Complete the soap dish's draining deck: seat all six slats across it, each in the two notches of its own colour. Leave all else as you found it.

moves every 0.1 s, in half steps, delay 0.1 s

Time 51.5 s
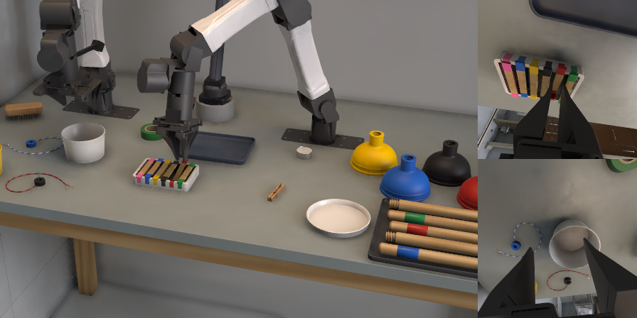C528 R406696680499600499596501472075 L467712645488594469596502471015

hold
L499506503
L498512504
L499516503
L498518501
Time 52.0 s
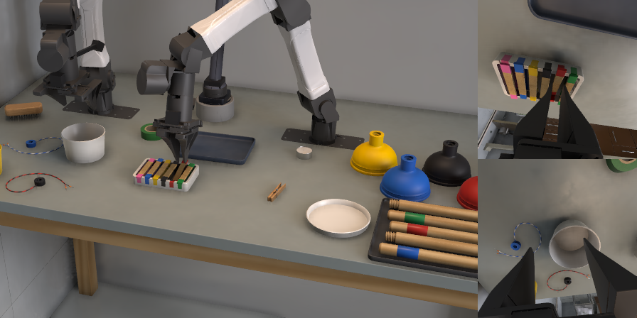C528 R406696680499600499596501472075 L467713645489595469596502471015

L498516501
L498512501
hold
hold
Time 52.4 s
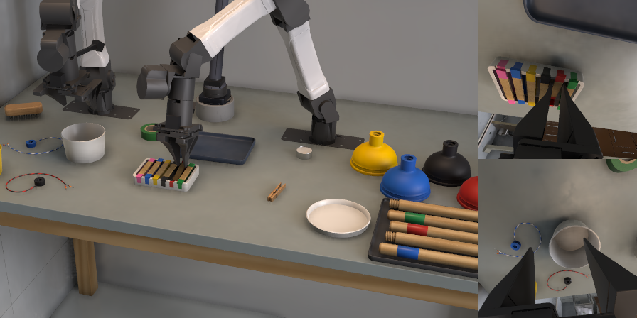C528 R406696680499600499596501472075 L467716645489595469596502471015

L498504501
hold
L498504501501500502495
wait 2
L498502501500500500497
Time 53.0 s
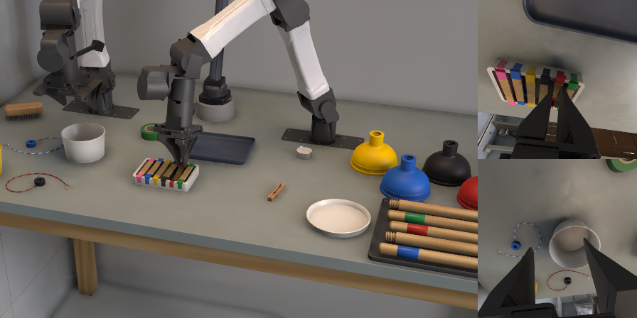C528 R406696680499600499596501472075 L467716645489595469596502471012

hold
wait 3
L498498501498500501500
L498492501492500503500
L499488498484498505500
